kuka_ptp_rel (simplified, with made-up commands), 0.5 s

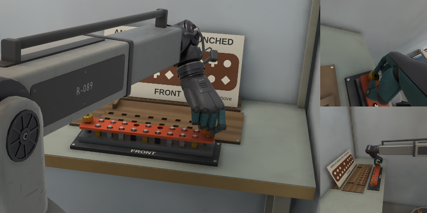R joints -10 82 243 -29 -104 126, 721 18 50, 2 0 -100, -47 -88 -1, 4, tips 16 30 104, 18 65 105, 7 33 70, -8 29 64, -17 31 57. Torso joints 696. Base. Camera -280 -465 604, 78 48 -41, 53 -84 3

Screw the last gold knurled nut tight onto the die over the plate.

PTP_REL {A1 1.43, A2 0.28, A3 23.4, A4 6.24, A5 -6.27, A6 13.21}
GRIP(0.0)
